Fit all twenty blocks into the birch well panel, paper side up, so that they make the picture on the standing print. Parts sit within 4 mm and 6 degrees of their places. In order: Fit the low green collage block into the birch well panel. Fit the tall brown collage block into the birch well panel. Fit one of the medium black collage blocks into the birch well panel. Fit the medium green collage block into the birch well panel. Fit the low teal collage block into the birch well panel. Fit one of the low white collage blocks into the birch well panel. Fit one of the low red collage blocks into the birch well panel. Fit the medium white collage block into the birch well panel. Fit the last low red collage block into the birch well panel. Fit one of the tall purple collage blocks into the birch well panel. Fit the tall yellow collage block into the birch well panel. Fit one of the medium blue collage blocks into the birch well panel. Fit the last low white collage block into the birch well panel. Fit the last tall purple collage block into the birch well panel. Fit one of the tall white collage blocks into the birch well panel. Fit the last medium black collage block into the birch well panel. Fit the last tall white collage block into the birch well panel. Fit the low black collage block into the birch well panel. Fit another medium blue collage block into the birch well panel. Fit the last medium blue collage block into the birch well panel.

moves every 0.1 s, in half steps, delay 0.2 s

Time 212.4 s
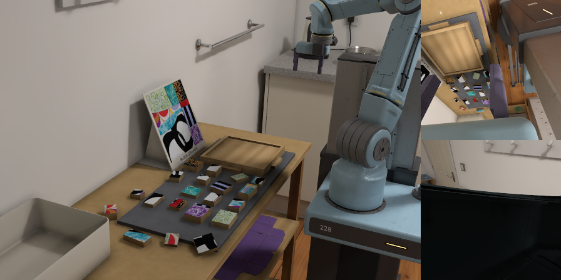C522 R593606679499600500590501457072e642540616

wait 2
R498498498500502500500
R494494496502504502500
R488488494504508502500
R484484492506510502500
R480482488506512502500
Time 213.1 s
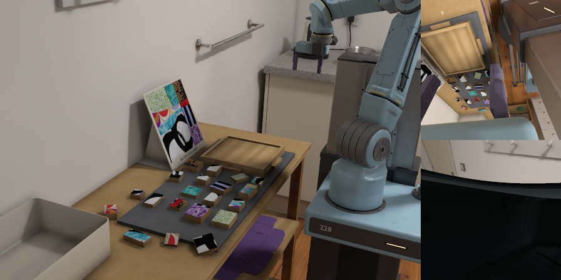C522 R592605678498600501589502455072e642540615

R476480486506516504500
R470476482508520506500e488486474
R466474480508522506500
R464476476508524506500
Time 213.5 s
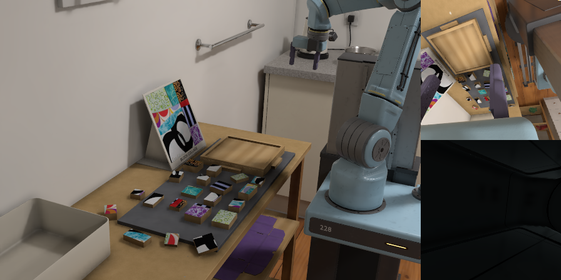C522 R586601675496600507583507444072e639536609

R456478476508524506500
R452478472508526506500
R448480468508530508500
R444486466508532508500
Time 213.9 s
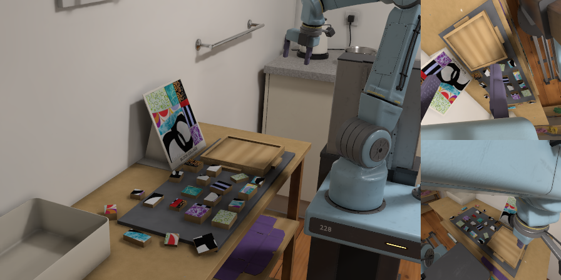C522 R577596669493599514571514431072e633532601

R440492465506532508500
R438498463504534510500e454486466
R436504461504534510500e448486464
R434512461502536508500e442488468
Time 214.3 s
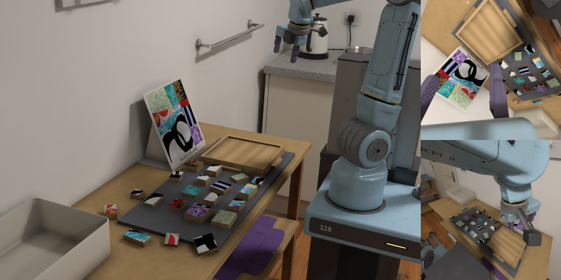C522 R564594662491598520550522416072e623528593

R434520463500536508500e440490471
R434528463498538510500e438494473
R438538461498540510500e436496479
R440546463496540508500
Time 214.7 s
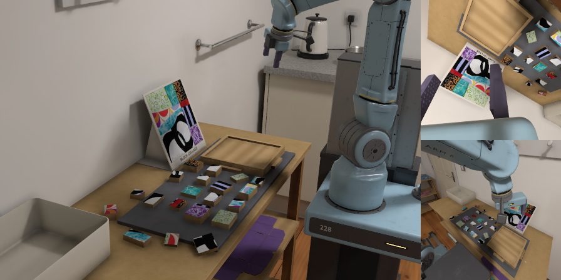C522 R550598653491597523523524406072e610526587

R444550466494540508500
R446556466494540508500
R452560466492540506500e438508497
R456564466490540506500e442510505
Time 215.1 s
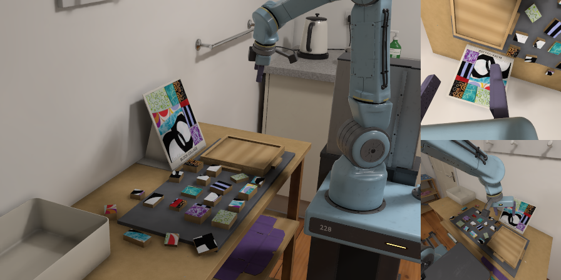C522 R537609645493597521492521403072e596526583

R462568470490542506500e440510509
R464570470490540504500e442512511
R472566472490538504500e448514514
R478564472490538504500e452514514
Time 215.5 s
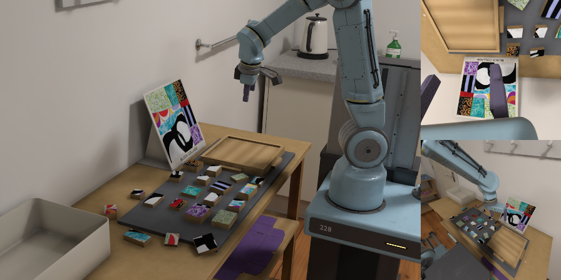C522 R529624638496599516462513408072e582528585

R482560472490536502500e456514516
R484556476490534502500e460516518
R488552478490532502500e464516518
R492548476490530500500e468514518
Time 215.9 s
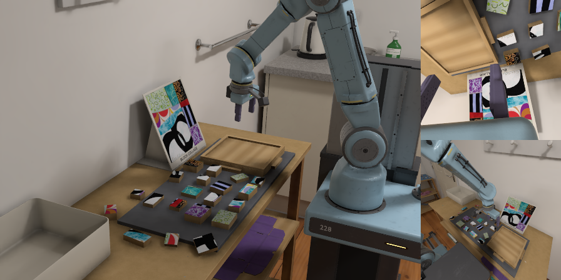C522 R525637633497600509438506421072e572532588

R494542480492526500500e474514518
R496538484494522500500e478512518
R496532484494520500500e480510514
R496524488494516500500e484508512
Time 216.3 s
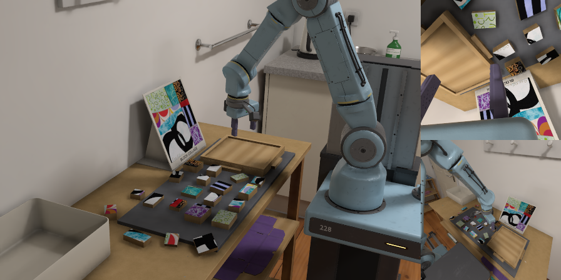C522 R523647628499600503423501436072e566535592

R498518490496512500500e490508510
R500512494498508500500
R500506496
R500502498500502500500
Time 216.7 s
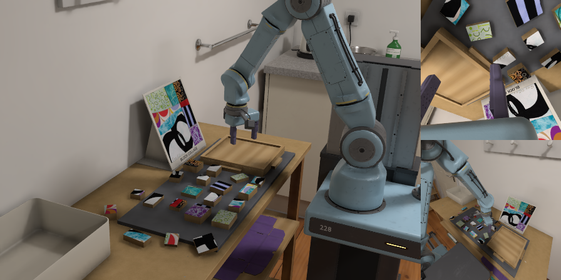C522 R523651626499600500417500444072e563537594

hold
hold
R504506500498494500500
R506514500498486500500
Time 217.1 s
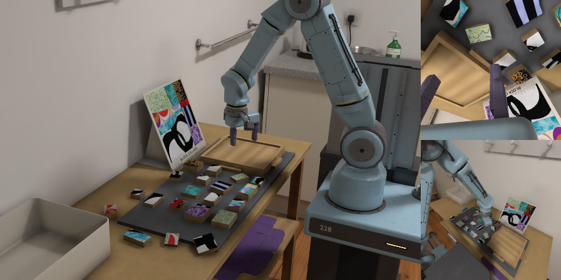C522 R523652626499600500417500444072e563537594

R508518500500472498500
R510520498500458498468
R512524498500444500500
R514526500500432500500
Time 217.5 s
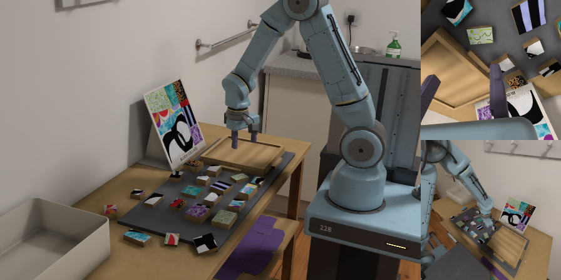C522 R525655625500600499430500429072e562538597

R514528498500426500500
R512530498500424500500
R512532500500422500500
R512532498498422500500
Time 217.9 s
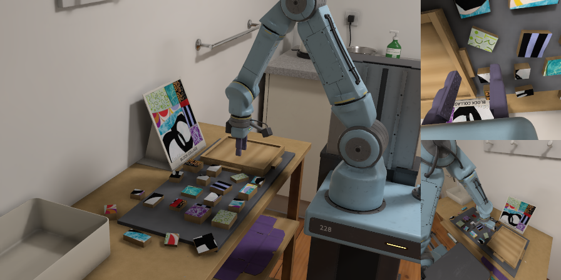C522 R527661625500600499470499405040e562539602

R512530498498424500500
R510530500500426500500
R508530500500436500500
R508530498500452500500
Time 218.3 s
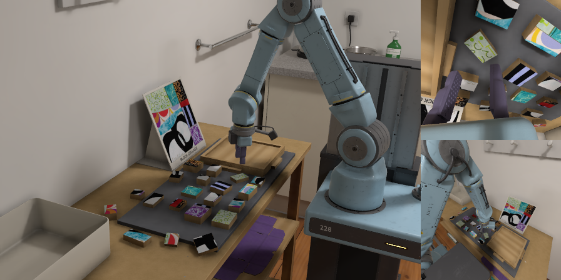C522 R530668625500600499534499406040e560543611

R506528498500474500500
R504526500500490500500
R502516500
R500506500
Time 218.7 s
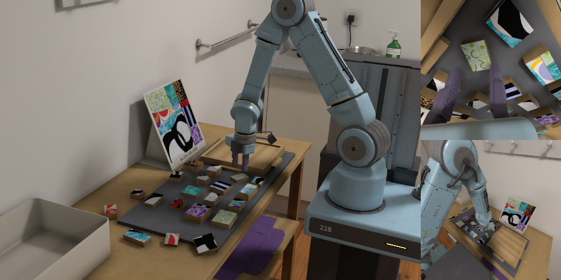C522 R531675625500600499556499417040e557547615

hold
hold
R500514502
R500528502500500502500
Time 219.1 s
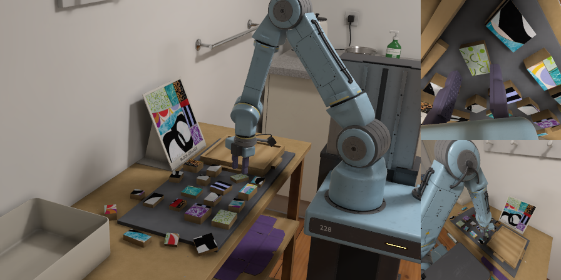C522 R531675625500600499555499417040e556547615

R500528502
R502516500
R500508500
R500504500500500500489
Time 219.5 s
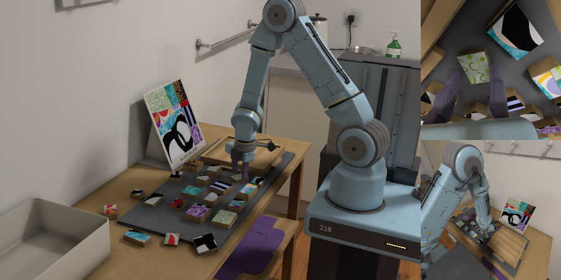C522 R531680625500600499555499417040e552551617

hold
hold
R500500500500500500493
hold
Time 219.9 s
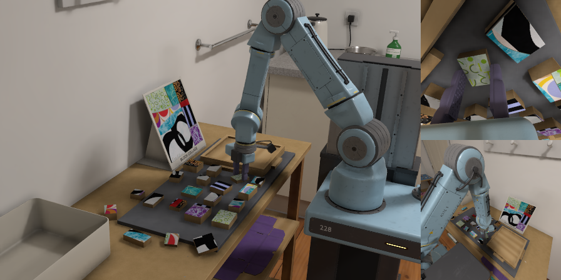C522 R531681625500600499555499417033e552551618

hold
R500498500
R500484500500502500500
R498464502500506500500
R490446514500524500500
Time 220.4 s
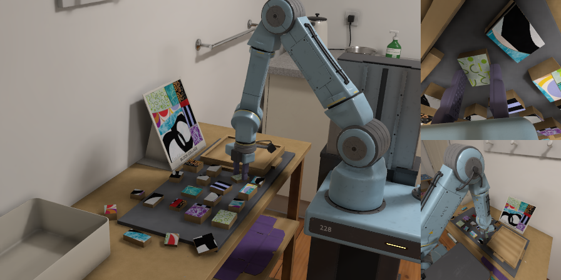C522 R531680625500600499555499416032e553550617

R478440530500546500500
R457456558500566498500
R439478581500578498500
R429494591500584500500e468532528
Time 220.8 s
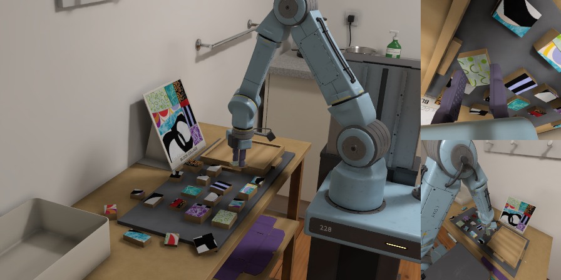C522 R526668632500600499526499403032e559545614

R431500591500582500500e462540530
R441506583500566500500e458542524
R449512570500548500500e460542520
R466518546502526500500e472534518
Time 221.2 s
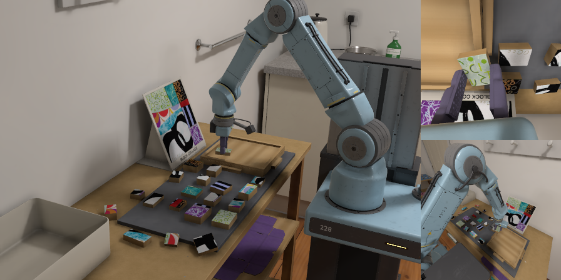C522 R512668651500600498468498405032e551553620

R482522526502510500500e482526516
R492514510
R498504502
hold
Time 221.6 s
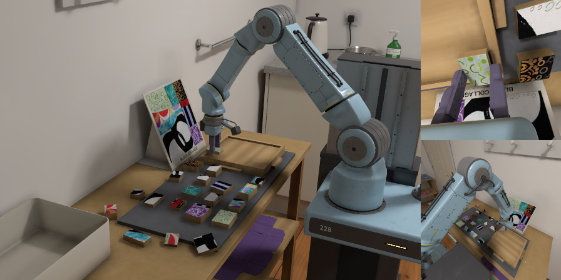C522 R506672658500600499457499410032e547559623

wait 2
R502504500
R502506500
R500508498
R500510498
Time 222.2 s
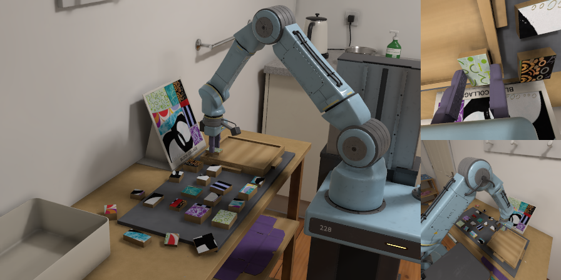C522 R507672658500600499457499410032e547559623

R500510500
R500510500
R496508500
R494508498
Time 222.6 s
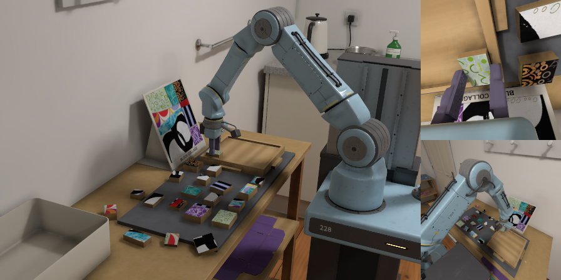C522 R507674658500600499457499410032e546560624

R496508498
hold
R500502498500500500500
hold
